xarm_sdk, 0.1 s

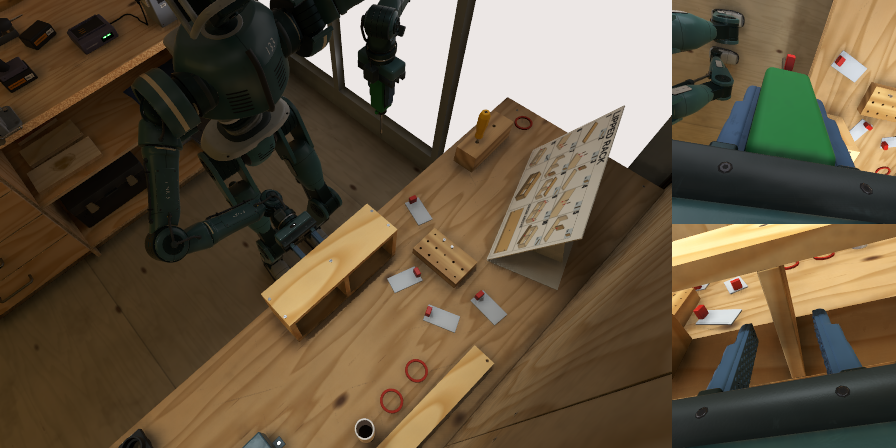R 462 -145 82, 99 -3 -17, -3 -100 1, 50. L 347 209 328, 0 1 -100, 100 1 0, 42. Base. Camera 912 -389 1147, -40 28 -87, 68 73 -8
right.set_servo_cartesian([461.9, -144.9, 82.3, 178.2, -80.4, 0.3])
right.set_gripper_position(388)
left.set_servo_cartesian([346.6, 208.6, 328.4, 179.8, -0.3, 90.7])
left.set_gripper_position(323)
base.move(0.0, 0.0, 0.0)

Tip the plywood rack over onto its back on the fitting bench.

right.set_servo_cartesian([493.0, -145.9, 77.3, 178.4, -80.3, 0.1])
left.set_servo_cartesian([346.6, 208.5, 329.8, 179.8, -0.3, 90.7])
left.set_gripper_position(244)
